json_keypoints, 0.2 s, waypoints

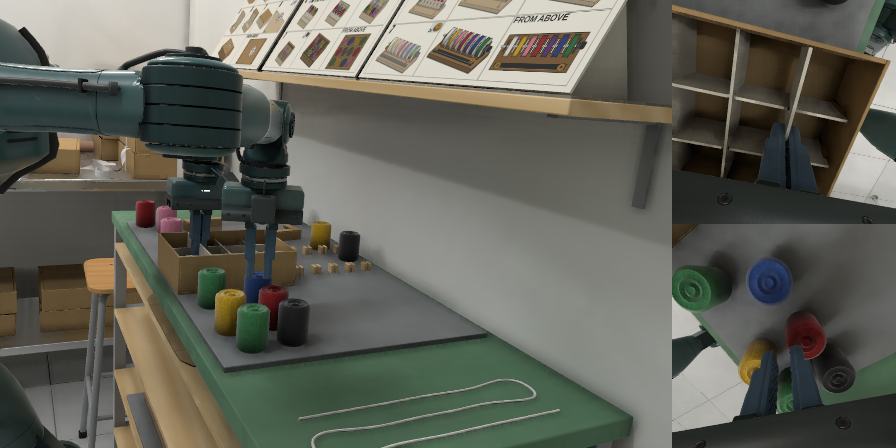R 442 -109 96, 0 0 -100, 99 -17 0, 13. L 378 115 63, -2 0 -100, -98 -17 2, 1. Base. Camera 274 -961 369, 30 93 -22, 95 -29 9
{"right": {"points": [442.1, -109.3, 216.0, 425.7, -106.2, 96.0, 458.5, -111.9, 96.0]}, "left": {"points": [380.5, 115.6, 182.9, 367.9, 113.6, 63.1, 388.9, 117.3, 62.8]}, "base": [0.0, 0.0, 0.000]}

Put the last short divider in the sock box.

{"right": {"points": [442.1, -109.1, 216.0, 425.7, -106.2, 96.0, 458.5, -112.0, 96.0]}, "left": {"points": [380.4, 115.6, 177.5, 368.3, 113.6, 57.6, 388.4, 117.2, 57.3]}, "base": [-0.1, 0.3, 0.000]}
